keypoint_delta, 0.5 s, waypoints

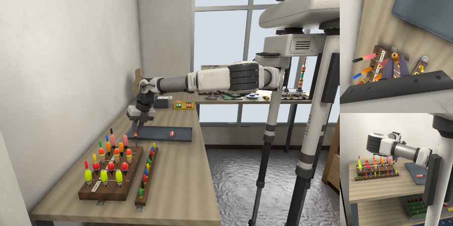R -161 356 800, -34 93 12, 82 23 52, 16. Base. Camera 457, -1 32 95, 100 2 0

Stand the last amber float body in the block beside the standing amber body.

R529504392466471543450464551 B500500500
